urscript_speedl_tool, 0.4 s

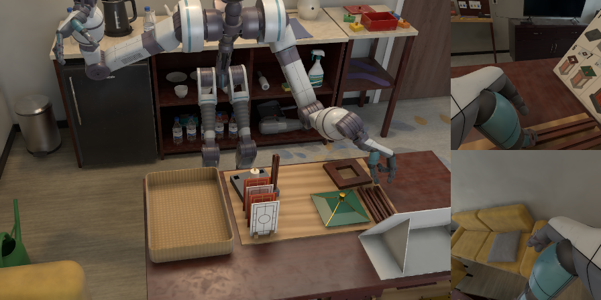R -557 758 1610, 45 58 -68, -89 29 -34, 119, tips 21 -14 152, 30 130 154, 6 130 155. L 634 1161 1339, 9 83 -55, -99 0 -15, 16, tips 21 -33 153, 23 -84 155, 8 -54 93. Base. Camera 2015, 1 61 79, 100 -1 0

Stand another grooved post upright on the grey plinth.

speedl(in_tool([0.000, 0.000, 0.000, 0.00, 0.00, 0.00]), a=5) # right
rq_move(0) # right
set_thumb([0.000, 0.000, 0.000]) # right
set_index([0.000, 0.000, 0.000]) # right
set_middle([0.000, 0.000, 0.000]) # right
speedl(in_tool([-0.039, 0.021, 0.062, 0.00, 0.00, 0.00]), a=5) # left
rq_move(220) # left
set_thumb([0.000, 0.000, 0.000]) # left
set_index([0.000, 0.000, 0.000]) # left
set_middle([0.000, 0.000, 0.000]) # left
set_base([0.000, 0.000, 0.000])
